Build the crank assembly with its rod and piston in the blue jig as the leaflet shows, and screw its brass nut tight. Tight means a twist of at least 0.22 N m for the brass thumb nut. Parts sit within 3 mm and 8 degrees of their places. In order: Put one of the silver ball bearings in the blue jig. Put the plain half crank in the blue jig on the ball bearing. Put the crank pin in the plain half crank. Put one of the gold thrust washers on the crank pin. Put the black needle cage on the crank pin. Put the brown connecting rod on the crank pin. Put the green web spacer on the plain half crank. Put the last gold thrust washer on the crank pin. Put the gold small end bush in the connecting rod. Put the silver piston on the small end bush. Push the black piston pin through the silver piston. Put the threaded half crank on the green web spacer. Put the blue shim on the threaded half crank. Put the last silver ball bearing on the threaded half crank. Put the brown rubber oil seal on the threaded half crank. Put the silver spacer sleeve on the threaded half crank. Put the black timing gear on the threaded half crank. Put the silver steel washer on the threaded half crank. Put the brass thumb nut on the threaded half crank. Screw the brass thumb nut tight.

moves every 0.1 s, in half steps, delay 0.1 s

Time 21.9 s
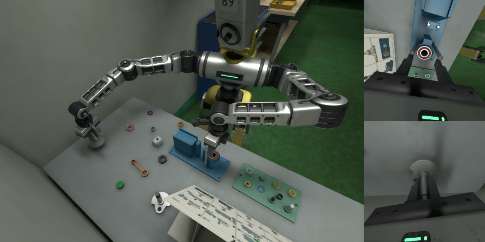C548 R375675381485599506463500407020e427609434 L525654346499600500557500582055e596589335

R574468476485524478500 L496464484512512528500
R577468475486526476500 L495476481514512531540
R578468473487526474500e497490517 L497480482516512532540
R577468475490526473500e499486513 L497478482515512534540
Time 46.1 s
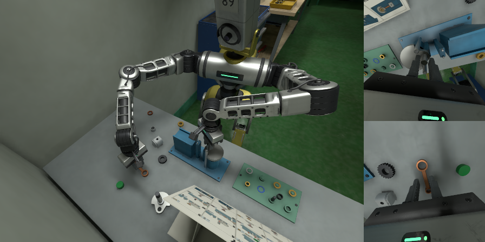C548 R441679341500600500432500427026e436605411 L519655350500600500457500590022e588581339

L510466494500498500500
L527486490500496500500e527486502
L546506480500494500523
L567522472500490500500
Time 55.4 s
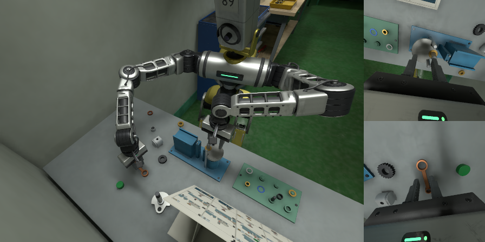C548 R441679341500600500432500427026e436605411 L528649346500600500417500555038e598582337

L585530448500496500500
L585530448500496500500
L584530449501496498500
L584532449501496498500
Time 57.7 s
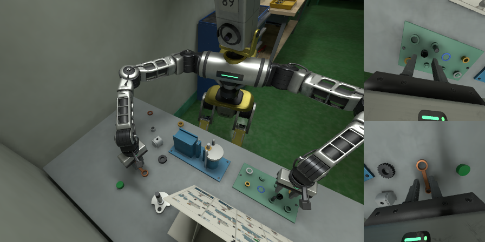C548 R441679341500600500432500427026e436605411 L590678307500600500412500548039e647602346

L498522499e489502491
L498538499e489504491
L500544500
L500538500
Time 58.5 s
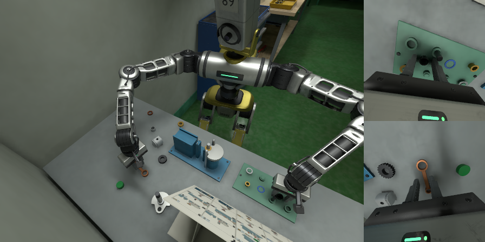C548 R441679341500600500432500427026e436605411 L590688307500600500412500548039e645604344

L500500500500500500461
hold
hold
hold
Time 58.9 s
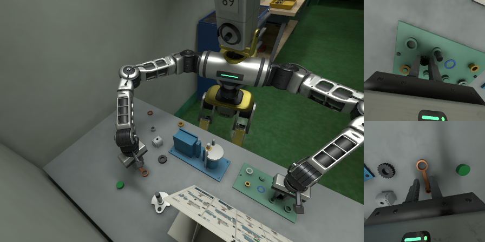C548 R441679341500600500432500427026e436605411 L590688307500600500412500548021e645604344

L500498500
L500486500
L500470500
L496450502
L490438506
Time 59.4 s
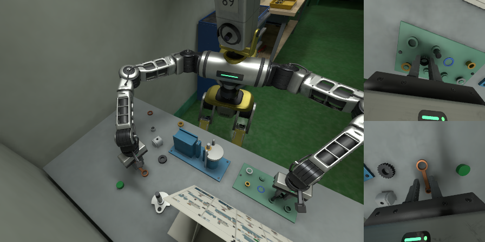C548 R441679341500600500432500427026e436605411 L590683307500600500412500548021e646604345

L473442515
L457454526501502498500
L439462539e470474485
L425464547500504500500e456470480
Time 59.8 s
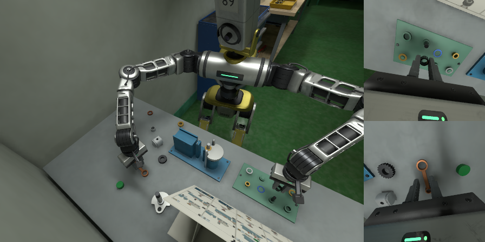C548 R441679341500600500432500427026e436605411 L583672311500600500412500548021e645600345

L418464550
L417462552502504501500
L417462552502504501500
L417462552500504500500
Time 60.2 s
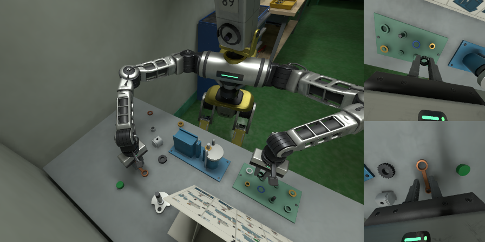C548 R441679341500600500432500427026e436605411 L565664322500600500414500551021e635594340

L417462552500504500500
L417462552e426468488
L417462552502502501500e423468493
L417462552502504501500e423470497
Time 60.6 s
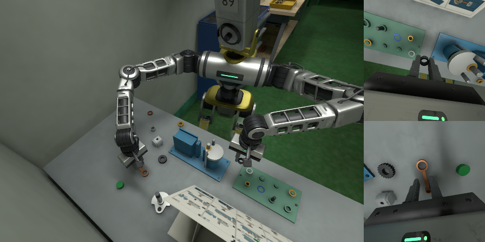C548 R441679341500600500432500427026e436605411 L548656333501600500415501552021e620588337

L417462552500504500500
L418462550499504502500
L419464548499504502500
L427468543502504501500
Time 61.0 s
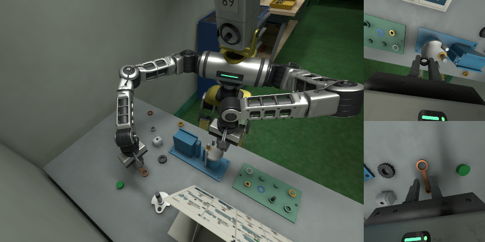C548 R441679341500600500432500427026e436605411 L530648344500600500416500555021e603582337

L445476535
L465484521
L483492509
hold
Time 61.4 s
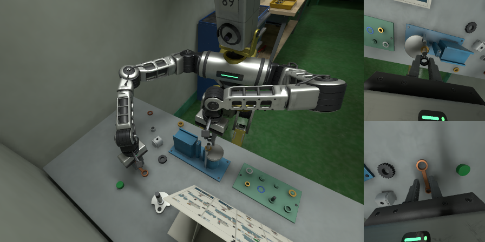C548 R441679341500600500432500427026e436605411 L520643351500600501417500556021e591579339

hold
hold
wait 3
L501514498
R500502500 L500528496
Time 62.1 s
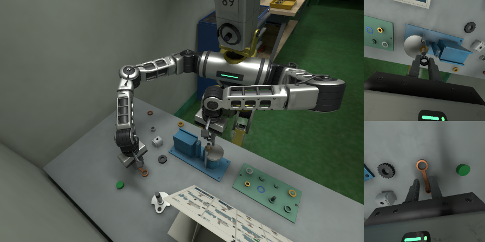C548 R441679341500600500432500427026e436605411 L519643351500600501417500556021e590579339

R500512500 L500536496
R501524498 L501534498
R501538498 L500528500
R501548498 L500522500
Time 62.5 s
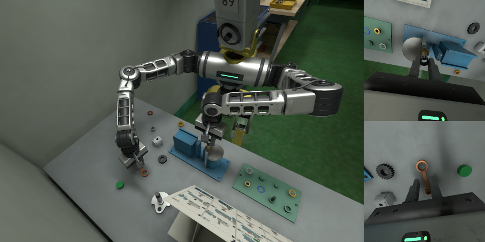C548 R441682341500600500432500427026e436607411 L519650350500600501417500556021e590582338

R500540500 L500526500
R500524500500498500474 L500532500
R500510500 L500530500
L500522500
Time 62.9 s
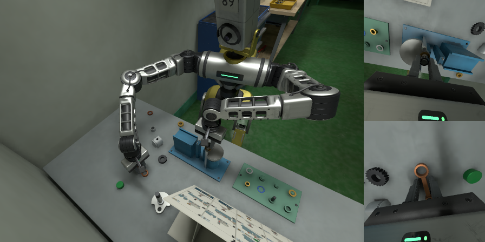C548 R441690341500600500433500426015e437610409 L520655350500600501417500556021e589585337

L500512500
hold
hold
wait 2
L500500500500500500514
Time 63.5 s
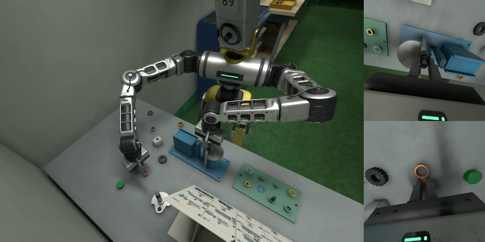C548 R441690341500600500433500426011e437611409 L519658350500600500417500556021e589586337

L500500500500500500508
hold
hold
R500496500 L500492500
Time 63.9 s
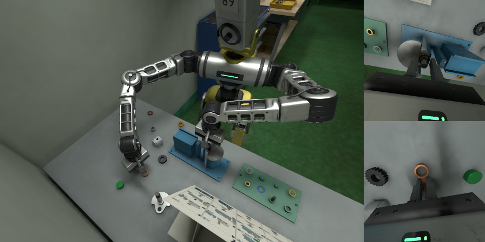C548 R441690341500600500433500426011e437611409 L520658350500600500417500556029e589586337

R500484500 L500478500
R504468500 L501460498
R514460503 L505442496
R533458507 L517442491e526470508
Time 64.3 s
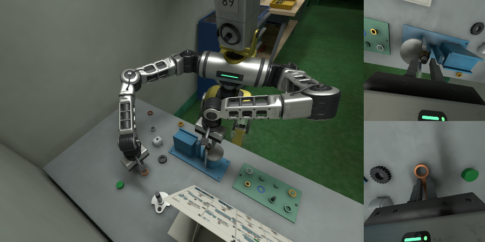C548 R441686341500600500433500426011e436609410 L520652350500600500417500556029e589584337

R555460513500498500500 L537460484e542476503
R572456516500494500500 L558486476500498500500
R581452519 L575506465
R588450520503496499500 L587520457501496498516
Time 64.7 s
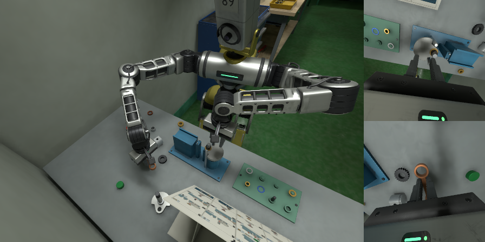C548 R454676344500600499435499424011e436604412 L529645346499600500417499555029e598580338

R589450521501494498500 L591532458501496498500
R589450518500494500500e513464489 L590540459
R589450518500494500500 L588542458500498500500
R589450521 L589540457498496499500
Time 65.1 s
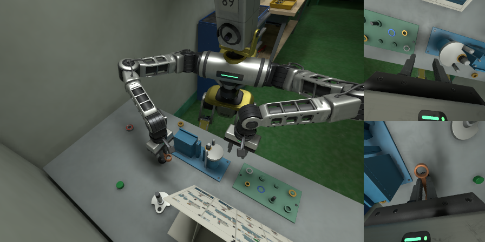C548 R473666348500600499437499422011e437597411 L548653337500600501416499554045e617585337

R589448521501494498500 L588540458498496499500e581526519
R588448520 L590540459e578528524
R588450520500494500500 L589540457500496500500e572528527
R588454520500494500500 L589542457
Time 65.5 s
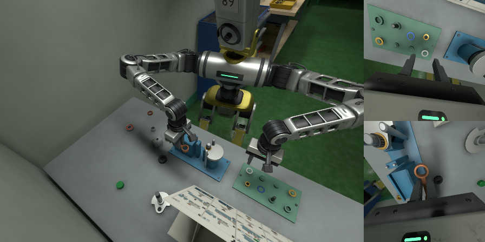C548 R492655353500600500440500420011e442590406 L567661327500600500414500552045e635591341

R586458519 L588540458498496499500
R572470516501496498500 L590540459
R551484511 L590540459500496500500
R528494507500498500500 L586540459
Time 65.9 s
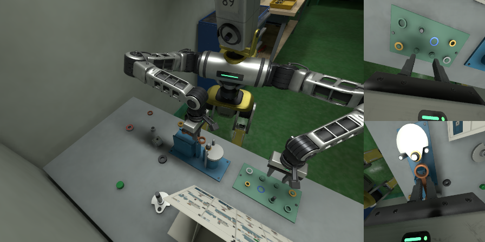C548 R508647357500600500443500418011e450585400 L586670318499600500413500549045e649598348

L580536461
L566530469499498497500
L543520481
L522512490
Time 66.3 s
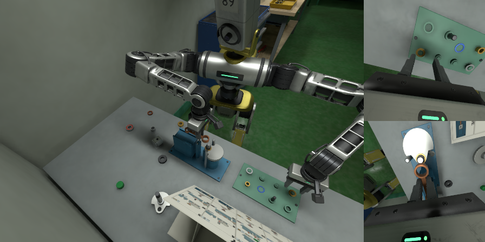C548 R511647357500600500444500417011e452584398 L602677311500600500412500548045e657604354

R500500500
hold
hold
hold
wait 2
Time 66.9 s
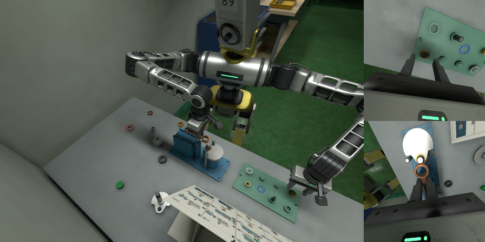C548 R510647357500600500444500417011e452584398 L604678310500600500412500548045e657605355

R500500500
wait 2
R509504492500498500500
R517510487
R517520487500498500500
R512528491
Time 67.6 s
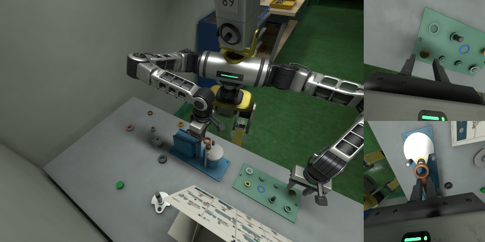C548 R513649355500600500444500417011e453584396 L604678310500600500412500548045e657605354

R505530496
R501528498
R500522500
R502518501
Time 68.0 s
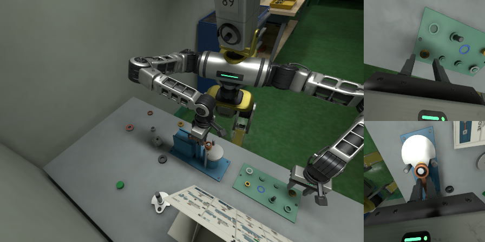C548 R514655354500600500445500417011e454587394 L604678310500600500412500548045e657605354

R500518500
R500518500e501502498
Le498494499
hold
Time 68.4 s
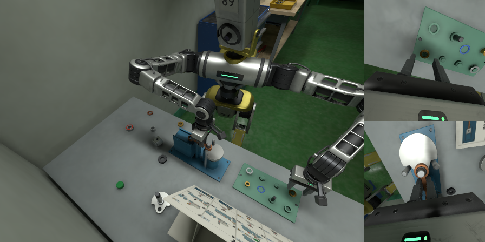C548 R514658354500600500445500417011e455589393 L604678310500600500412500548045e657605354

hold
hold
R500504500500500500515
R500504500500500500508
hold
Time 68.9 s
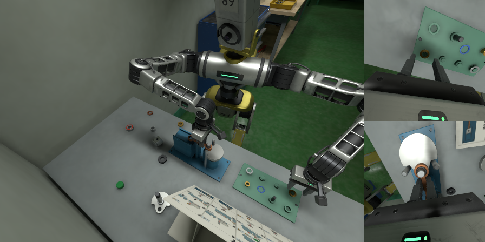C548 R514658354500600500445500417019e455588393 L604678310500600500412500548045e657604354

hold
R500490500
R500476500
R497462498
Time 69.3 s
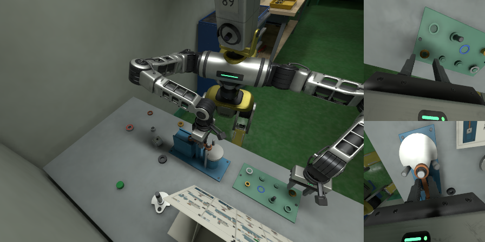C548 R514658354500600500445500417019e455588393 L604678310500600500412500548045e657604354

R492450498498502499500
R478458494498506499500
R460480489496512500500
R438504480494518499529
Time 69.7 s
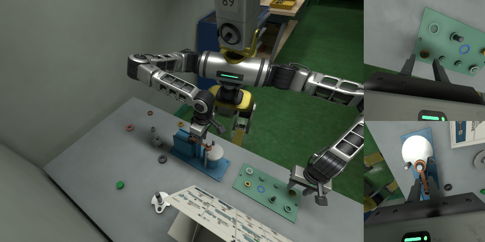C548 R512649354500600499443499418019e453585396 L604678310500600500412500548045e657604354

R417516476492524498500
R404524470492528498500
R401530471489528498500
R401532471489528498500e462522543
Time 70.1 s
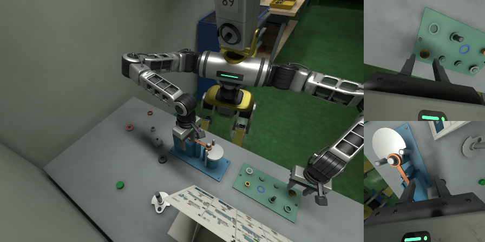C548 R495652349501600493430496428048e445588404 L604678310500600500412500548045e657604354

R401532471490528497500e468520539
R402534469490528497500e473522535
R402534469489528496500
R401534471489528496500
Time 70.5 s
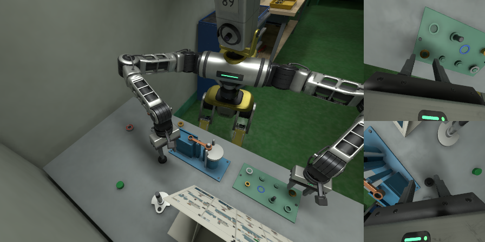C548 R474659342501599486417493445048e438593412 L604678310500600500412500548045e657604354

R401534471490528494500
R401534471490528494500
R402532469490528494500
R401532471490528494500
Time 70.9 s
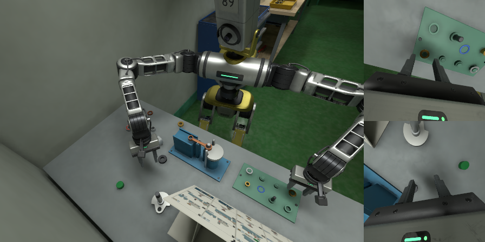C548 R453666336502598478407494464048e434600417 L604678310500600500412500548045e657604354

R402532469491528492500
R404534470491526492500
R408532472490526494500
R423526477491522495500
